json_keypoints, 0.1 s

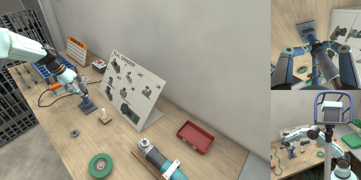R 488 358 129, 33 -26 -91, 70 -57 42, 39, tips 0 -20 142, 29 11 145, -28 13 145. Base. Camera 277 -270 664, 54 53 -66, 71 -70 1
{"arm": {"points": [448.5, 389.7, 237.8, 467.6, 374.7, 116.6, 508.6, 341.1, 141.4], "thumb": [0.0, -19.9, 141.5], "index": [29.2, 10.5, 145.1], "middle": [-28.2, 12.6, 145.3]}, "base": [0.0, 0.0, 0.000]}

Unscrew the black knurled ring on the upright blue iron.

{"arm": {"points": [435.0, 367.2, 240.8, 465.0, 359.2, 122.8, 503.0, 348.4, 141.3], "thumb": [0.0, -4.6, 133.6], "index": [-9.8, -2.4, 122.1], "middle": [9.8, -4.3, 121.3]}, "base": [-0.1, 0.0, 0.000]}
